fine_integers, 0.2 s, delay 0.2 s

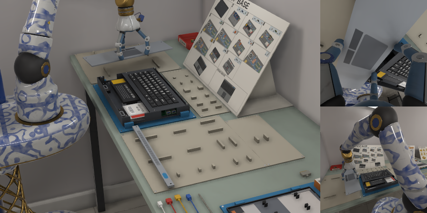R 454 238 70, 2 -12 -99, 12 -99 12, 116, tips 0 -79 145, 52 31 145, -51 31 145. Base. Camera -69 -1615 832, 29 84 -46, 94 -34 -3
45408,23821,6993,30155,1792,155,11615,0,-7891,14533,5155,3051,14494,-5057,3117,14490,0,0,0

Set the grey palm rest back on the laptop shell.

43765,18667,7191,29496,6422,353,10103,0,-5461,14992,4792,1488,14418,-4773,1600,14397,16,2,1
